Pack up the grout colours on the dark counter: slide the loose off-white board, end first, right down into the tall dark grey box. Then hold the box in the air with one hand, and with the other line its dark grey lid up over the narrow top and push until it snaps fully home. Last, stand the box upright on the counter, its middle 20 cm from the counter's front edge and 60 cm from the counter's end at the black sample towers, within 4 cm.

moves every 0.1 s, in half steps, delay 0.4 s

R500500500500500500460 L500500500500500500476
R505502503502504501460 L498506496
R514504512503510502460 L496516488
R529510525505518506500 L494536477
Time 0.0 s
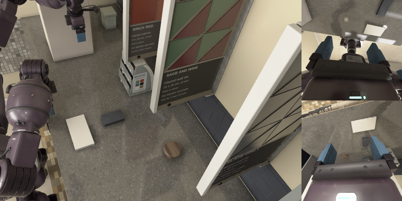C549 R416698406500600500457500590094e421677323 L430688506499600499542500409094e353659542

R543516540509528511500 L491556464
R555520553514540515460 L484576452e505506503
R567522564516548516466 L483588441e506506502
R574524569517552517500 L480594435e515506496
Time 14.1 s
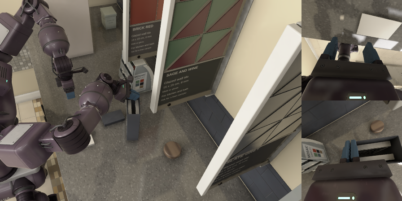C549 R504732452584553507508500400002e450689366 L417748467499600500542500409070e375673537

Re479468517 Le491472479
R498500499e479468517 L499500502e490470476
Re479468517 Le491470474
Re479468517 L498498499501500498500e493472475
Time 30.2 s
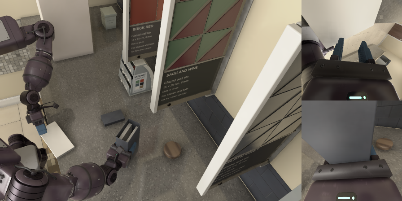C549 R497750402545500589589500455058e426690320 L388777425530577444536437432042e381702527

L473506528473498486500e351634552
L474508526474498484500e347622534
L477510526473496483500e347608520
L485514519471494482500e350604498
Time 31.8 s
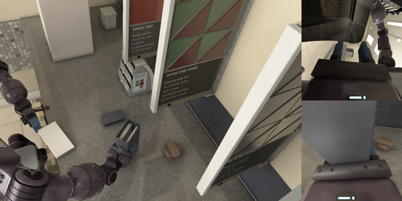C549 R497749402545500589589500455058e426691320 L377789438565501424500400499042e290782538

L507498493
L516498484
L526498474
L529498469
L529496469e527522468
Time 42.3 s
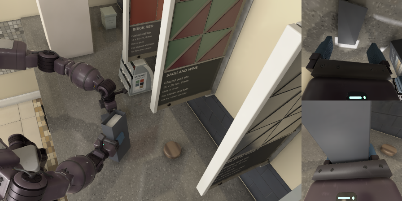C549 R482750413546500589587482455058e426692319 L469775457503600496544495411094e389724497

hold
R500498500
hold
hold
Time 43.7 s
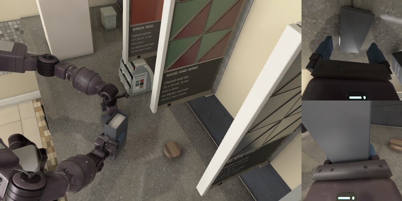C549 R482749414545500589589500455058e425691318 L469782459500600500542500409094e389726491

L499510502
hold
hold
L500498500500500500460
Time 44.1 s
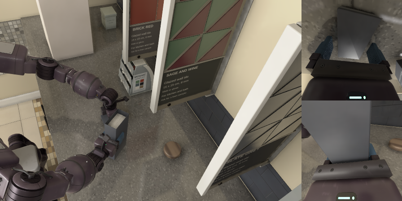C549 R482749414545500589589500455058e425691319 L469789458500600500543500410094e389729488

L500498500500500500460
L500498500500500500460
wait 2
L500500500500500500460
L500500500500500500460
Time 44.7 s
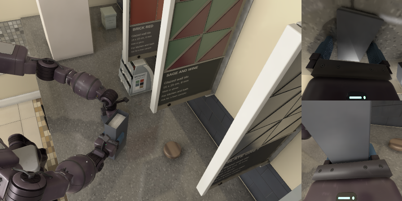C549 R482749414545500589589500455058e425691318 L469791458500600500543500410094e389730488

L500500500500500500490
L498500499500500500490
L498500499500500500490
hold
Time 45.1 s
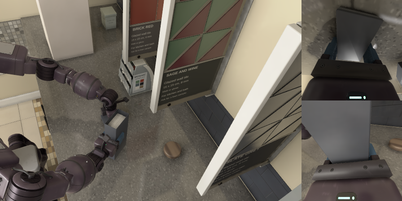C549 R482749414545500589589500455058e425691318 L469791458500600500543500410067e389729488

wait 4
L500490500
L500476500
L496454499501498498500
L485438497500494500500e499488540
L468426490500486500500
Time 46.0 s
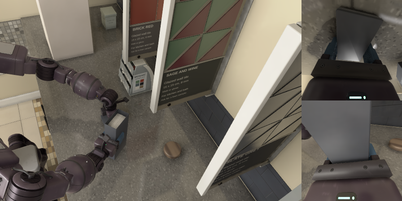C549 R482749414545500589589500455058e425691319 L469791458500600500543500410067e389729488

L453422484500478500500
L436418480500470500500
L427416478499466502500
R490496503503500500500 L424416476499464502500
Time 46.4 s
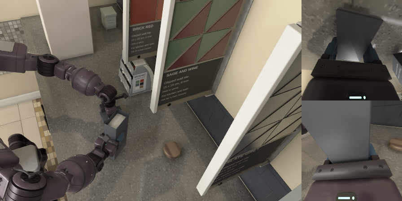C549 R482749414545500589589500455058e425691318 L467781458500600500545500411067e389727493

R480496508503498500500 L424416476499464502500
R462496515506496499500 L425414474500464500500e496450544
R448496522507494497500 L424414476500464500500e498416545
R436496528508492496500 L424414476500464500500e497402539
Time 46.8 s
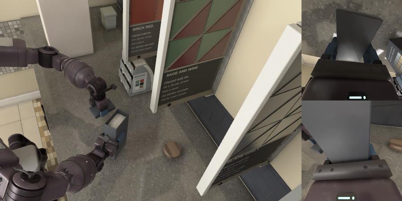C549 R482749414545500589589500455058e425691319 L455764454500600500563500422067e387725506

R429494531508492496500 L422416475499464502500e494406530
R429494531510492497500 L425418474499464502500e495422518
R429496531508492499500 L432418472499466502500e496424509
R432496531507490497500 L452428461499474502500e501426491
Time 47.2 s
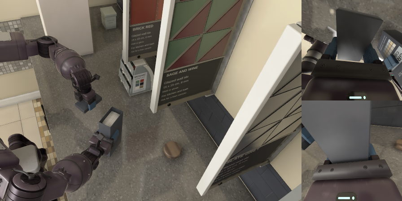C549 R474749417543497590590500457058e425692318 L440748450501600500580499440067e386716515

R437494527507492497500 L474438450499480502500e509436470
R453494521507494497500 L499454438
R469498513504496498500 L515464437
R485498507 L518476449
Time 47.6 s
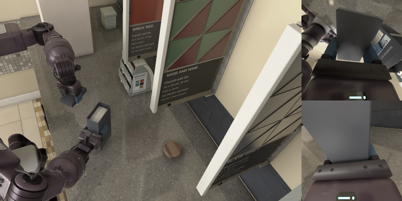C549 R460748423538491592593500462058e426694319 L426731445501600500592500460067e384700520

L514484466
R498496503 L507492483
hold
hold
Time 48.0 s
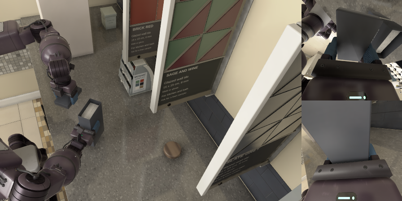C549 R452748427534488593594500466058e427696320 L426722433499600500594501466067e387690511

hold
hold
L520502492501500496500
R500498500 L546504483502498490500
L567506474503498485500
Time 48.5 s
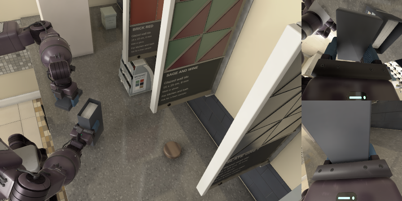C549 R452748427534488593594500466058e427696320 L427721430500600500594500466067e388688506

L574506471501500484500
L569506475500502486500
L557506481501500488500
L540508489
L525510493
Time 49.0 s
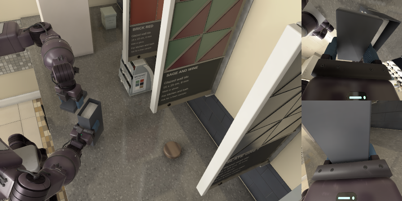C549 R452748427534488593594500466058e427696320 L435722427505600501594496467067e390687501

L512512496
L506514499
L505510503
L508504506
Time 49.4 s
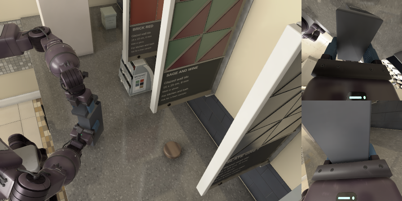C549 R452748427534488593594500466058e427696320 L447723423512599502594489467067e391687493

R500496500501500498500 L511502508502500501500
L510504507502500504500
L508506506501500508500
L505510503499498512500
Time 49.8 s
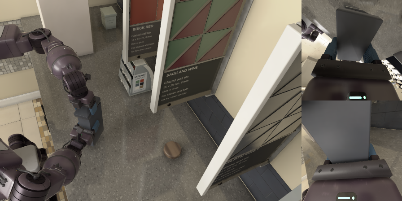C549 R452748427534488593594500466058e427696320 L448726423513599501593489466067e392689492

L502512504500498514500
L499514504501500516500
L498514503504500512500
L493516503
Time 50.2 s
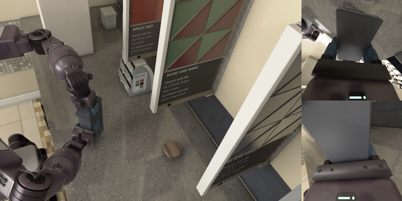C549 R452748428534489593594502466058e427696320 L450726423510600500593491466067e392689490

L493516500
hold
R500486500
hold
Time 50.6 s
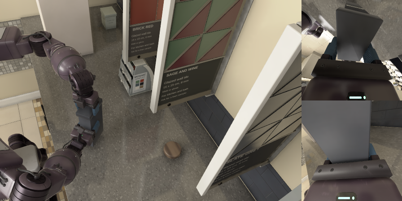C549 R452749427534489593594503466058e427696320 L450727423501600498594498466067e392690488

hold
L496506502504500501500
L497498500506500495500
L497492498507498490500
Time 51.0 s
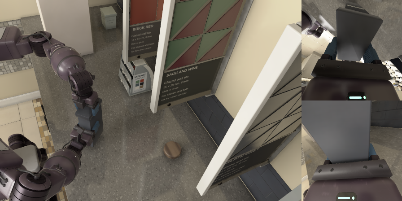C549 R452749427534489593594502466058e427696320 L450727423502600498594498466067e392690488

L495490497506498487500
L498494496506500487500
L502498497504500488500
L506502499
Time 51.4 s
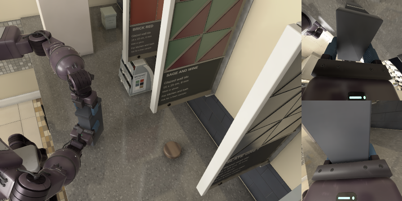C549 R452747427534487593594501466058e427696320 L449725422505600499594495466067e392689489

L508502503
L507502505499500504500
L505504503500500507500
L503506502498500510500
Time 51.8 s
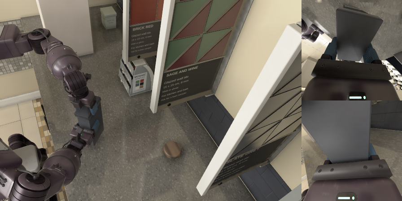C549 R452747427534487593594500466058e427696320 L449725422513599503594489466067e392687489

L503508502498500513500
L502508501498500513500
L500508500499500512500
L495510497
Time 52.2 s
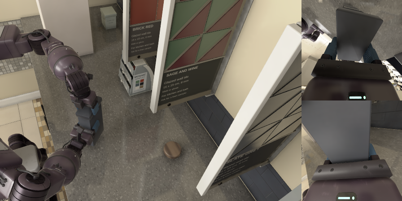C549 R452748427534488593594501466058e427696320 L450725422509600502594492466067e392688489

L494508498
L494506498
hold
L498500499
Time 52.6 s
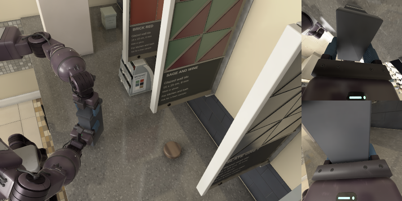C549 R452748427534488593594500466058e427696320 L450727422500600501594500466067e392689486

hold
hold
L500504500
L500510500
L500516500
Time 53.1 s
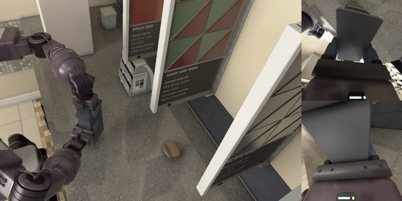C549 R452748427534487593594500466058e427696320 L450728422500600501594500466067e392690486

L500518500
L498518499
L500520500
hold
hold
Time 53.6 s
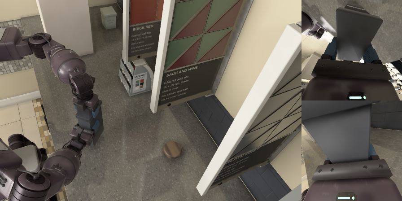C549 R452748427534488593594500466058e427696320 L450729422500600501594500466067e392691486

L499514502
hold
hold
L500516500501500498527
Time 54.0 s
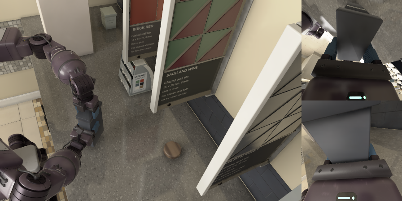C549 R452749427534487593594500466058e427696320 L450730422500600500594500466067e392692486

hold
hold
hold
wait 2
L499492502
